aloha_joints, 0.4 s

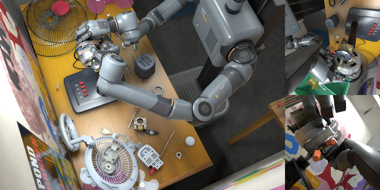R joints 33 12 -23 110 -27 -55 30, 678 -88 394, 84 -8 -54, 54 18 82, 0, tips 15 43 123, 24 48 124, 6 48 121, -14 43 56. L joints 82 50 -54 68 -50 79 6, 623 -5 439, 48 -83 -29, 73 20 65, 0, tips 17 -35 107, 24 -52 108, 6 -44 69, -13 -40 61. Torso joints 593. Base. Camera 675 587 1384, -16 -35 -93, -94 33 4
[1.437, 0.878, -0.949, 1.184, -0.875, 1.383, 0.110, 0.00, 0.017, -0.035, 0.107, 0.024, -0.052, 0.108, 0.006, -0.044, 0.069, -0.013, -0.040, 0.061, 0.580, 0.213, -0.409, 1.925, -0.463, -0.954, 0.523, 0.00, 0.015, 0.043, 0.123, 0.024, 0.048, 0.124, 0.006, 0.048, 0.121, -0.014, 0.043, 0.056, 0.593, 0.000, 0.000, 0.000]

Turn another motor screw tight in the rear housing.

[1.435, 0.909, -0.957, 1.236, -0.900, 1.337, 0.081, 0.00, 0.019, -0.049, 0.101, 0.023, -0.042, 0.102, 0.006, -0.044, 0.064, -0.013, -0.041, 0.057, 0.583, 0.214, -0.411, 1.929, -0.459, -0.959, 0.518, 0.00, 0.020, 0.069, 0.110, 0.022, 0.024, 0.111, 0.006, 0.040, 0.116, -0.013, 0.043, 0.057, 0.592, 0.000, 0.000, 0.000]
